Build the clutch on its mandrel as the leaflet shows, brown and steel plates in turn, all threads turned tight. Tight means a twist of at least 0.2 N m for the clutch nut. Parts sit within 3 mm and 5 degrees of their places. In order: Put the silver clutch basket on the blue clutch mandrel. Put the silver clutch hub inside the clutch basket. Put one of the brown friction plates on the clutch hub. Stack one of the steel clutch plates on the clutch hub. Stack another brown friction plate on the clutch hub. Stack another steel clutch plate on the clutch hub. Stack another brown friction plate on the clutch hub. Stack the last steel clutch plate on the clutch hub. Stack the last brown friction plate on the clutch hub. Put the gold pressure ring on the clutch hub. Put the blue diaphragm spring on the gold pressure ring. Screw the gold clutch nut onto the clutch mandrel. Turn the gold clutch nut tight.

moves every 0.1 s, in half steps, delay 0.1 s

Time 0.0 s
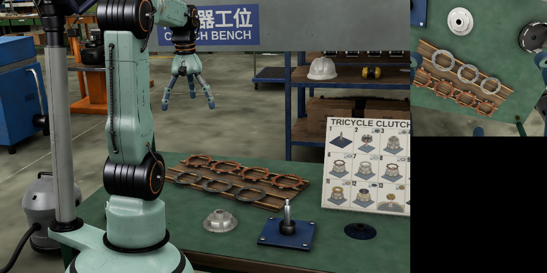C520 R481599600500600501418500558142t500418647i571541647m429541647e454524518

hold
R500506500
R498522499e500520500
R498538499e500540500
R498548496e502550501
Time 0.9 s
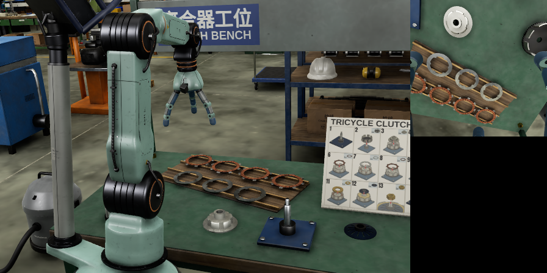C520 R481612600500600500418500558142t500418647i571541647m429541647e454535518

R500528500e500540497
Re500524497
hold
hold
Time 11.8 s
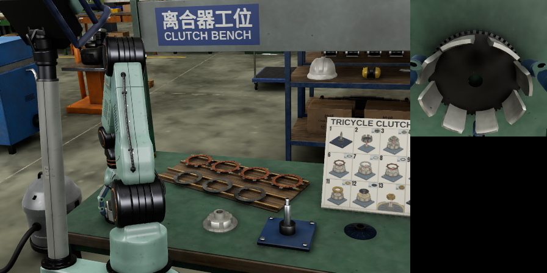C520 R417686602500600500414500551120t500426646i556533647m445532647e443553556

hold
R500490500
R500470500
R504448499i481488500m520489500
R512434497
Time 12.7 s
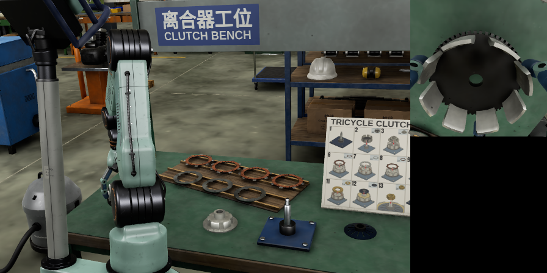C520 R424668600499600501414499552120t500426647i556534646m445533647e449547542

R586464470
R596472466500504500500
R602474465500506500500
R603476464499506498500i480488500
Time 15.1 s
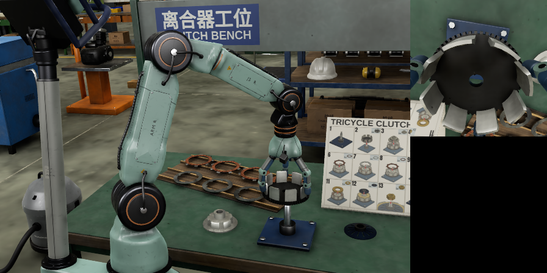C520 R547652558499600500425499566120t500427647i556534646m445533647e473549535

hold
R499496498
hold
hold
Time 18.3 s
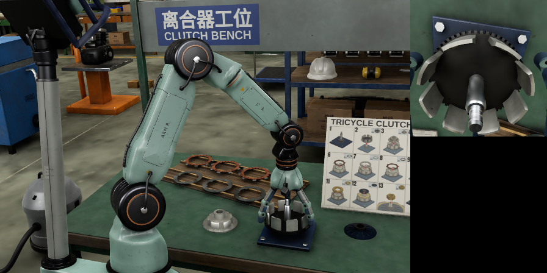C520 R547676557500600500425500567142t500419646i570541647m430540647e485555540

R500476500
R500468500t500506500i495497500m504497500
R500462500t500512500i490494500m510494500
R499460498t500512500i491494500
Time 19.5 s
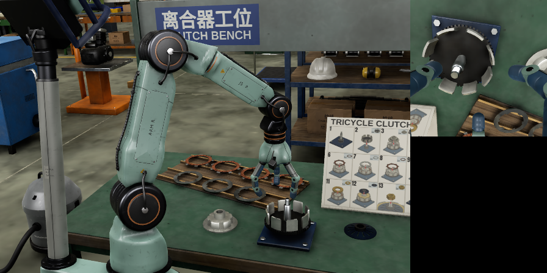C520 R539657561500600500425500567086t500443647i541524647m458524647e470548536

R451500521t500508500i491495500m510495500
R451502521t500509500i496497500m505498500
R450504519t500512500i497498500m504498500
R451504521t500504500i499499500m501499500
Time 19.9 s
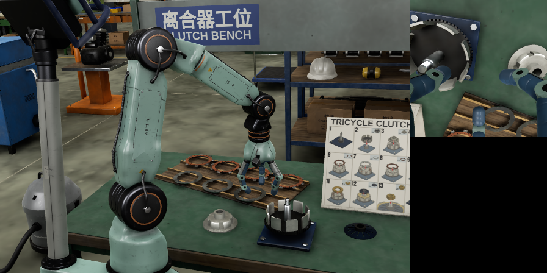C520 R530657565500600500425500567066t500453647i533519647m467519647e464546534

R451508521t500506498i489494497m511494497
R453512520t500505500i499500500m501500500
R455518519t500508499i493496498m507496498
R455522519t500502501i504502501m496502501
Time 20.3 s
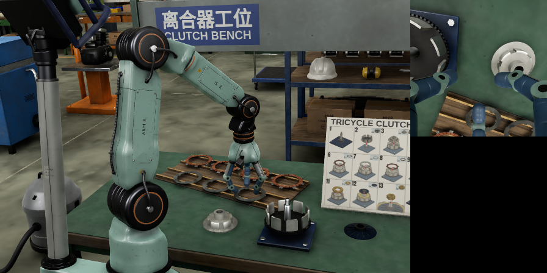C520 R518659570500600500425500567051t500463646i527516646m473516646e459545532

R456526518i504502501m496502501
R461528517
R464532518
R464536515500500500500
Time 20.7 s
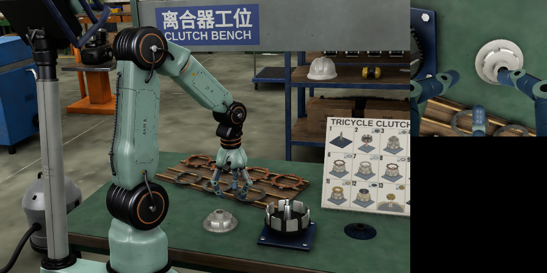C520 R509665574500600500425500567055t500464647i530518646m470518647e458545532

R470534513
R473532511
R478530510
R481526508
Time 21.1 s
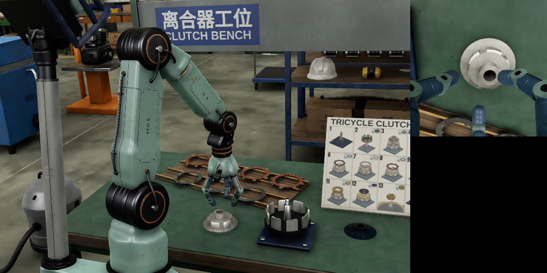C520 R502672577500600500425500567056t500464647i531518646m469518647e459546535

R486520507
R486516505
R491512504
R496506501
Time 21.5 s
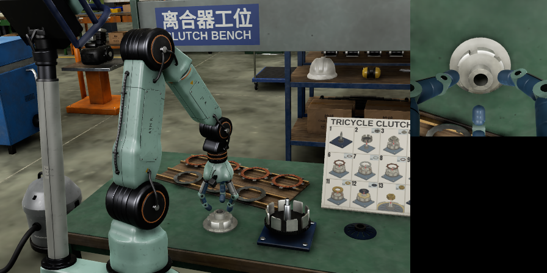C520 R499677578500600500425500566056t500464647i531518646m469518647e461547538

R498502501
hold
hold
hold
R501514497
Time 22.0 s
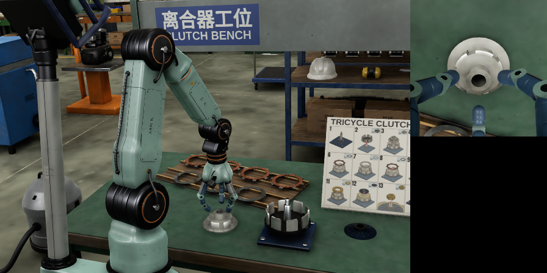C520 R498677579500600500425500566056t500464647i531518646m469518647e461547538

R499526496
R498528497
R499522498
R500512500
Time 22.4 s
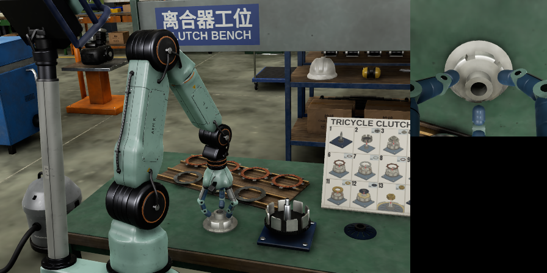C520 R498682578500600500425500566056t500464647i531518646m469518647e464548541

R500504500
hold
Rt500506500i496498500m504497500
hold
Rt500506500i496498500m504497500
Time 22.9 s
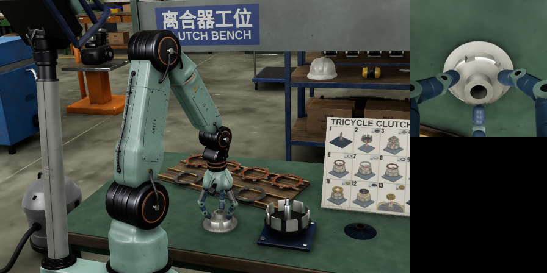C520 R498683578500600500425500566054t500466647i530517647m470517647e464549542

Rt500506500i496498500m505498500
Rt500506500i496498500m505498500
Rt500506500i496497500m505498500
Rt500506500i496497500m504497500
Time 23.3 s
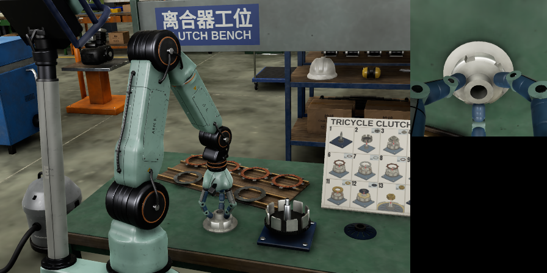C520 R498683578500600500425500566040t500474647i525515646m476514647e464549542

Rt500501500i496497500m504497500
Ri496498500m504497500
Rt500505498i496498498m504498498
Rt500513495i489494494m512493494
Rt500519492i481489490m519489489
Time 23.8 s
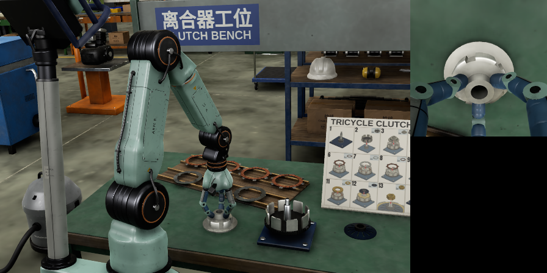C520 R498683578500600500425500566032t500477647i521512647m480512647e464549542

Rt500519491i479488489m521488488
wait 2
R500478500i480487489m520487488
R500456500
R503440498
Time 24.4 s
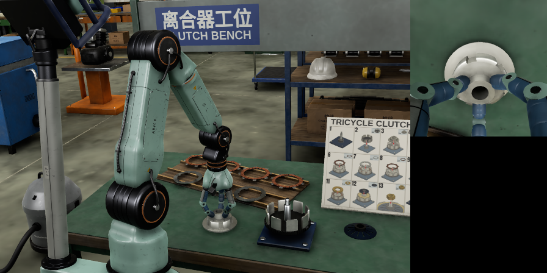C520 R498682578500600500425500566029t500479646i521512646m481512646e464548541

R508432497500498500500
R514430495
R520430491500496500500
R534428486500494500500
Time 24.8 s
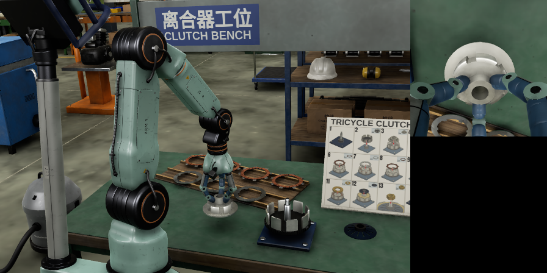C520 R500668577500600500425500566029t500479646i521512646m481512646e456545532

R550428481498494501500
R567436474498494501500
R581448467500494500500
R592464461500494500500
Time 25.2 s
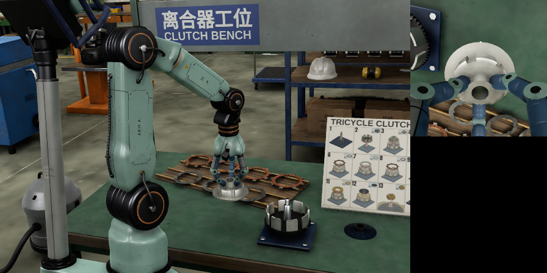C520 R510653573500600500422499562029t500479646i521512646m481512646e452544528

R599478457499494498500
R602490457499496498500
R600498459499496498500
R591504463
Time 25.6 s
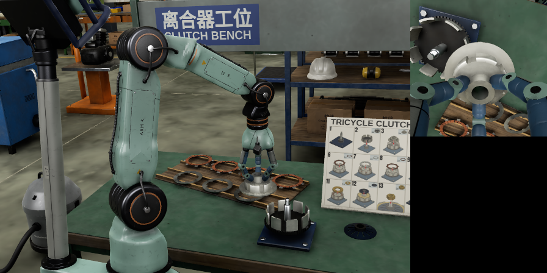C520 R531647564499600501419499559029t500479646i521512646m481512646e460545532

R577510467
R549516479
R522518490
R508512497
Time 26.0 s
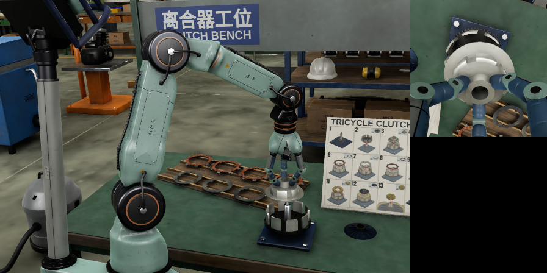C520 R547649557499600500419499558029t500479646i521512646m481512646e472548535

hold
hold
hold
R500506500
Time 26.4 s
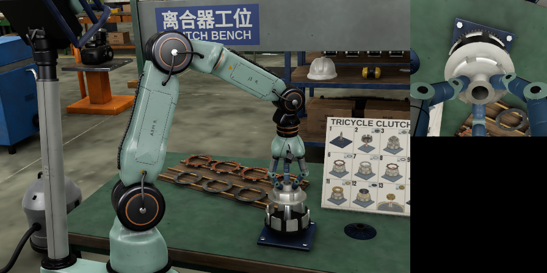C520 R548651556500600500419500558029t500479646i521512646m481512646e474549535

R500516500
R500522500
R500524500
R500524500
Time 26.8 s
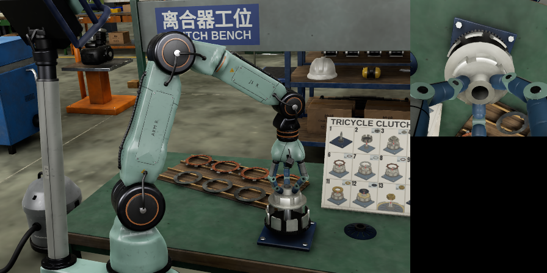C520 R548655556500600500419500558029t500479646i521512646m481512646e475549536

R500524500
R500528500
R500534500
R500540500
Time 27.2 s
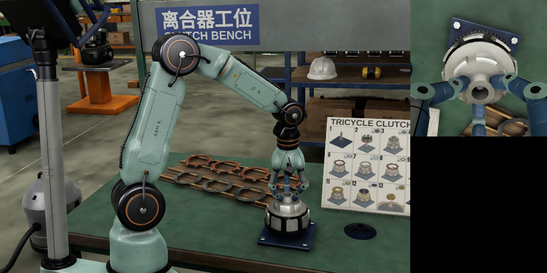C520 R548661556500600500419500558029t500479646i521512646m481512646e478551537

R500540500
R500534500
R500526500t500513494i484489492m515490492
R500514500t500504498i494496498m505496498
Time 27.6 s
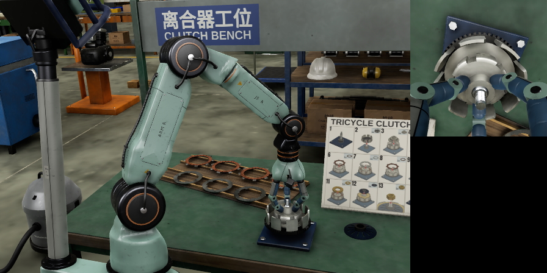C520 R548670556500600500419500558029t500479646i521512646m481512646e482553539

Rt500499500i501501500m499500500
Rt500497500i503502500m497502500
R500504500t500495500i504502500m496502500
Rt500486500i510506500m490506500
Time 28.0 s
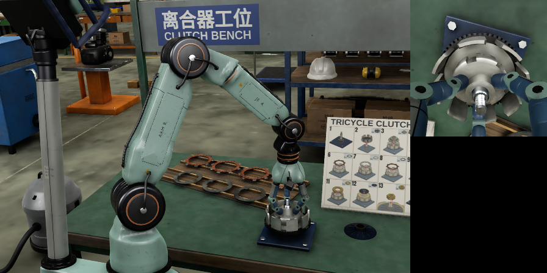C520 R549671556500600500419500558035t500476646i523514646m478513646e483553539

Rt500488500i508504500m491505500
Rt500490500i504502500m492504500
R500500500t500495500m495503500
Rt500500501
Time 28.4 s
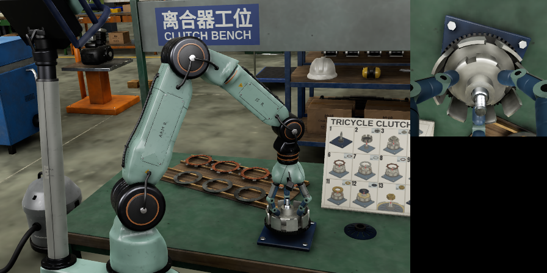C520 R548671556500600500419500558056t500463646i531518646m470518646e483553539

Rt500502500
Rm501499500
hold
Rt500501500
Rm502499500
R500496500t500493500i506504500m495503500
R500478500t500481500i517510500m484509500
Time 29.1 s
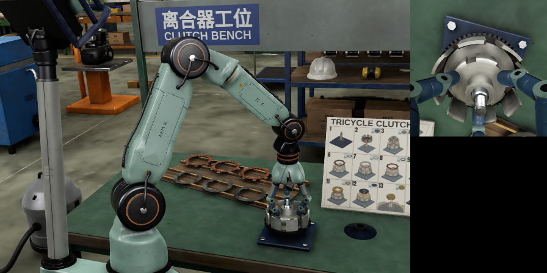C520 R548671556500600500419500558055t500465646i530517646m469518646e483553539

R501456504t500471500i526515500m474515500
R502440518t500474500i523513500m477513500
R506436537
R509456566500502500500
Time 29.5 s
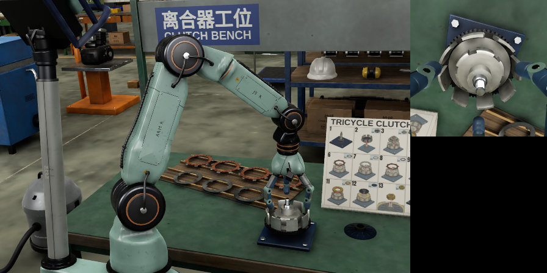C520 R549663558500600500419500558109t500437647i554531647m446531647e479551538

R513480593500504500500t500499500
R515498608501504502500
R515506608501506502500
R515514608500508500500
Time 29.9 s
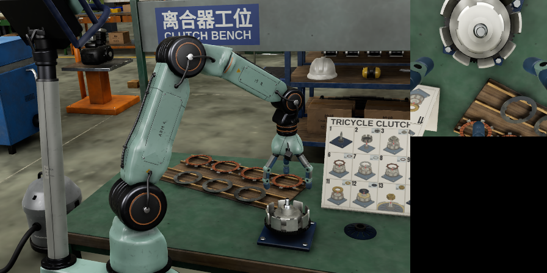C520 R551657576500600500420500560121t500431647i559534647m441534646e481554543

R516520605500508500500
R516532605503508501500
R517542602502508499500
R515548601502508499500
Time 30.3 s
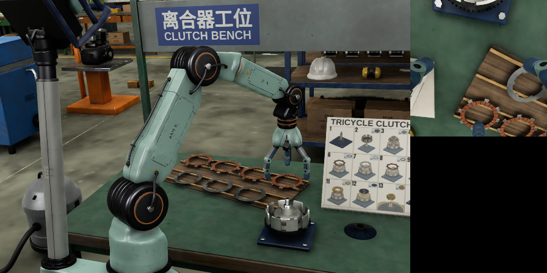C520 R555661600500600499424500565121t500431647i559534647m441534646e490563554

R515552596502506499500
R515556596502506499500
R515554594502506499500
R514550585503506501500
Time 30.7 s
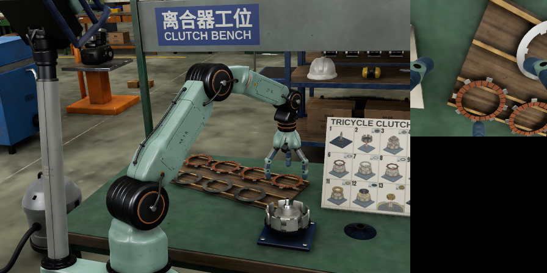C520 R558672621500600499427501569121t500431647i559534647m441534646e498578567

R513544573
R510530551503504498500
R505520533
R503508515
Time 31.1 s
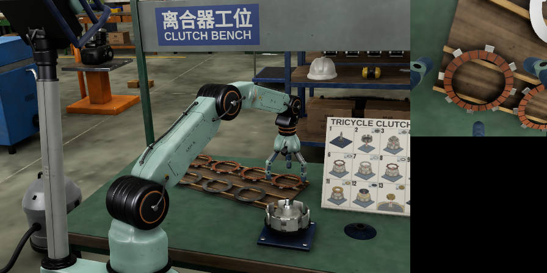C520 R560681637499600499430500571121t500431647i559534647m441534646e503594577

hold
hold
hold
hold
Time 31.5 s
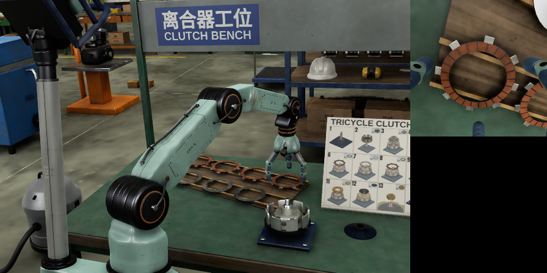C520 R560682639500600500430500572121t500431647i559534647m441534646e503596578

R496516498
R495528496500498500500
R495530496
R497524499
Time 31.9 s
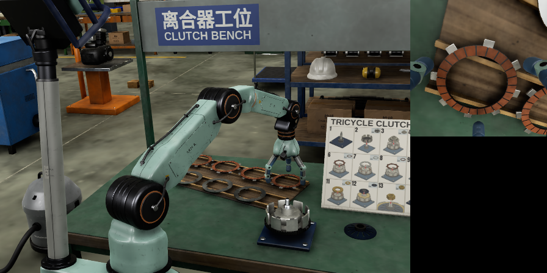C520 R560685638500600500430500571121t500431647i559534647m441534646e503596578

R500514500
hold
hold
Rt500506500i496498500m505497500
hold
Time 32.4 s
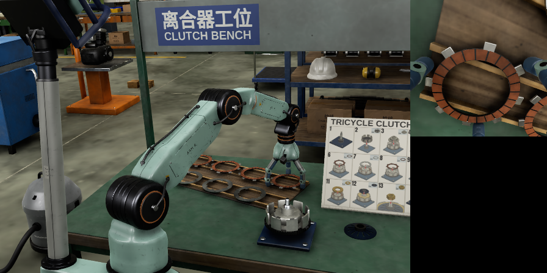C520 R560688638500600500429500571121t500431647i559534647m441534646e503597578

Ri496498500m505497500
Rt500498500i499500500m505497500
Rt500500501i496497501m505497501
Rt500503500i493496501m506497501
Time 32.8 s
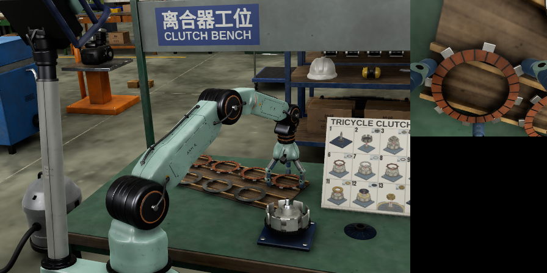C520 R560688638500600500430500571114t500435647i557533646m445532646e503597578

Rm504498501
Ri494497501
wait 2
R499480498i495496501
R499458496
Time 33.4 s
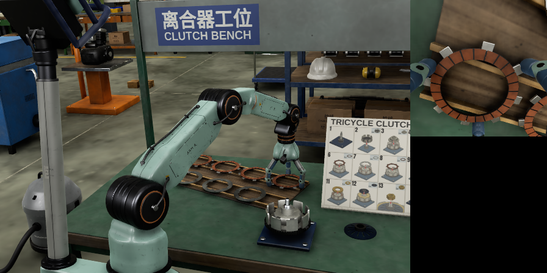C520 R560688638500600500429500571112t500435647i556532647m446531647e503597578

R497444485500498500500
R496442469
R492444445500496500500
R489448423500496500500
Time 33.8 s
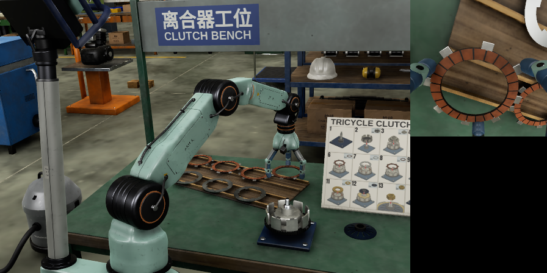C520 R559676633500600501429500570112t500435647i556532647m446531647e501589575

R487452410498494501500
R487454402498492501500
R487456402498492501500
R485456399498490501500
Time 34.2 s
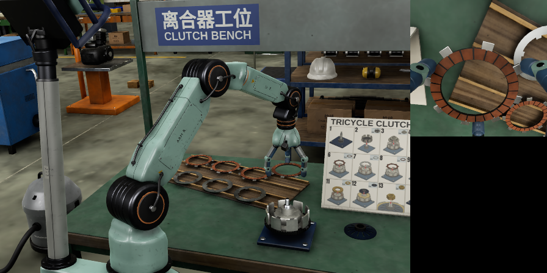C520 R556666614500600501425500566112t500435647i556532647m446531647e495572563

R483462398498490501500
R483470398498490501500
R485478396498492501500
R484484395498492501500
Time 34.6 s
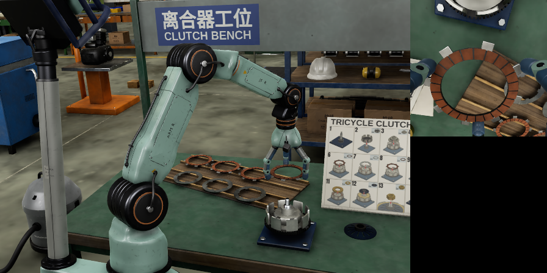C520 R553658591500600501421500561112t500435647i556532647m446531647e487559550

R482492396498492501500t500504501m504497500
R482498396
R483506400498496501500
R485516411
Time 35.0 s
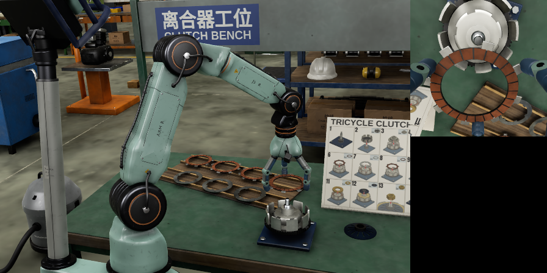C520 R549657568500600501418499557112t500435647i556532647m446530647e479552540

R490536439
R496552469
R499550488
R499534496i496496500
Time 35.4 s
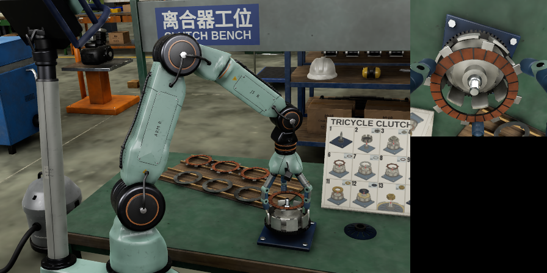C520 R547665556499600501417499556112t500435647i556532647m446530647e478551537

R499516498
hold
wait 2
R499500503
R499502503t500503500m502498500
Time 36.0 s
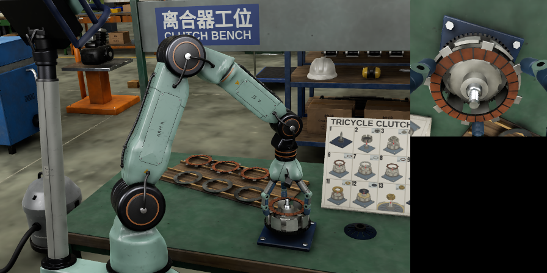C520 R547668556500600500417500556112t500435647i556531647m446530647e481552538

Rt500501500i499499500m501499500
Rt500499500i501501500m499501500
Rt500497500i503502500m497502500
Rt500495500i504502500m496502500
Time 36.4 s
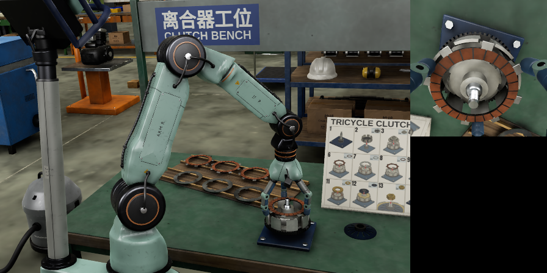C520 R547669557500600500417500556114t500434647i557531646m445530646e481552538

Rt500496500i503501500m497502500
Rt500498500
Rt500501500i500501500m498502500
hold
hold
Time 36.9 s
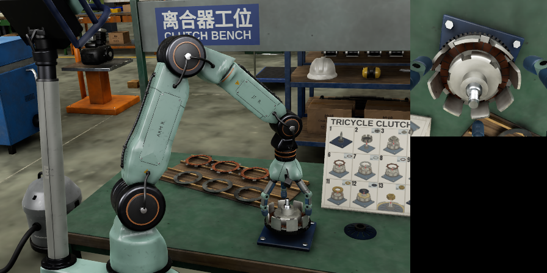C520 R547669557500600500417500556122t500430647i560534647m441533647e481552538

hold
R500478500
R498458504m500501500
R486446519
R473448538
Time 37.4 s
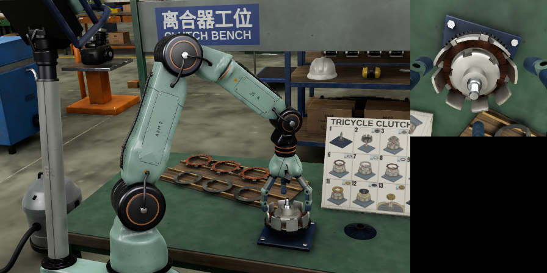C520 R547665557500600500417500556122t500431647i560534647m440534647e478551537

R457466561
R446486578
R440498587500502500500
R439502588
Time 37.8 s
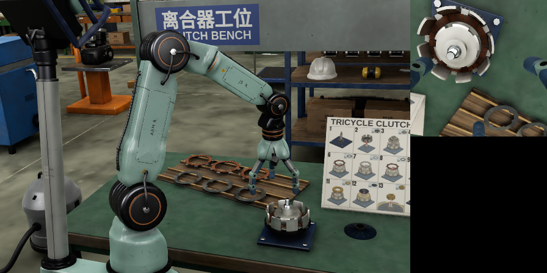C520 R538657569500600500417500556122t500431647i560534647m441535647e470549537

R438504586
R438506586501502502500
R439510585
R440516587
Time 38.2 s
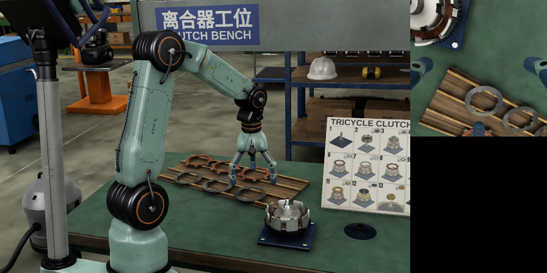C520 R524657588500600500418501558122t500431647i560534647m441535647e467549541

R439522585
R440528582501502502500
R440530582
R440530582501502502500
